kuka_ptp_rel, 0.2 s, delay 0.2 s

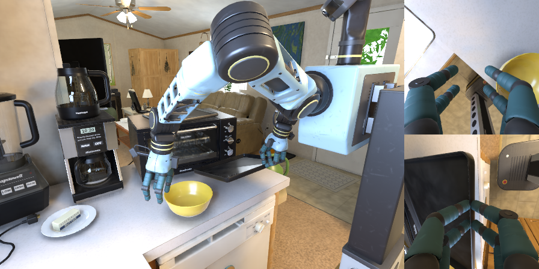R joints 87 3 -107 124 64 -87 -51, 268 42 1051, 28 0 -96, -96 6 -28, 0, tips 19 -8 130, 19 6 129, -19 6 129, -19 -7 131. L joints 33 121 -63 122 -87 50 -39, 301 519 1082, 12 11 -99, 67 -74 0, 40, tips 18 28 131, 19 -28 131, -19 -28 131, -19 28 131. Torso joints 867. Camera -244 761 1434, 77 -57 -29, -60 -80 -2

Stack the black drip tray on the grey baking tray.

R: PTP_REL {A1 3.52, A2 0.14, A3 7.55, A4 0.27, A5 6.93, A6 -4.29, A7 -0.31}
L: PTP_REL {A1 -0.01, A2 0.00, A3 0.04, A4 0.04, A5 -0.03, A6 0.03, A7 0.07}
